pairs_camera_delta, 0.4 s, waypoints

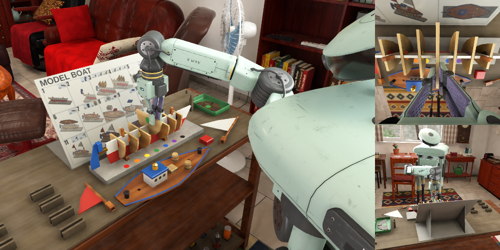R -108 -18 1012, -2 86 51, 70 -35 62, 5. Base. Camera 653, 2 -86 -51

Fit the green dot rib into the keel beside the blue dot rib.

position x=+0 y=+9 z=+5 grip=-5 | base forward=+0 left=+0 turn_left=+0.0
